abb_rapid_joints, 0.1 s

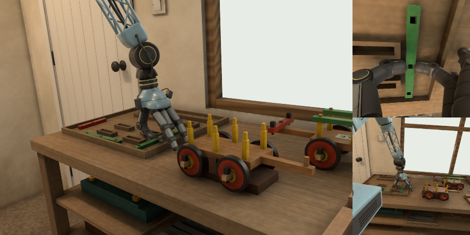R joints -11 53 -16 105 19 22 64, 703 -49 833, 2 -11 -99, 16 -98 11, 13, tips 0 -21 157, 30 101 174, 0 15 159, -30 102 173. Torso joints 603. Camera 123 -890 1181, 60 76 -26, 77 -63 -6
MoveAbsJ [-10.9,53.4,-16.3,105.3,18.7,22.4,64.5], vmax, fine, tool0;
g_MoveTo 12.6;
Set_thumb [0.0,-20.7,157.1];
Set_index [30.3,101.1,173.7];
Set_middle [0.0,15.2,159.3];
Set_ring [-30.3,101.8,173.0];
Set_torso [603.2];

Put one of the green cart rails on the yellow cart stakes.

MoveAbsJ [-11.2,52.6,-16.7,105.6,18.5,22.9,64.6], vmax, fine, tool0;
g_MoveTo 0.0;
Set_thumb [0.0,-11.8,152.8];
Set_index [30.3,97.8,175.1];
Set_middle [0.0,1.6,152.8];
Set_ring [-30.3,96.1,175.8];
